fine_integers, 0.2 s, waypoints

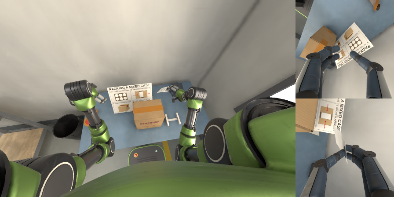R 507 -248 394, 81 42 -40, 34 21 92, 0, tips 0 -5 143, 12 7 146, -12 7 146. L 472 221 463, 18 -18 -97, 81 59 4, 24, tips 0 21 145, 12 -20 146, -12 -20 146. Base. Camera 100 -12 998, 51 -9 -86, -17 -99 0
50738,-24810,39378,11301,19230,12343,0,0,-456,14316,1152,666,14573,-1152,662,14612,47217,22129,46279,13169,25812,-1129,2439,0,2135,14537,1152,-2027,14643,-1151,-2000,14648,0,0,0

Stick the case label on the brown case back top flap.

47617,-19131,38775,8688,21088,13705,0,0,1167,13488,1152,-1248,13532,-1152,-1380,13516,46301,16176,42892,15415,25445,-1133,2426,0,2111,14595,1151,-2093,14659,-1151,-2069,14663,-6,18,1
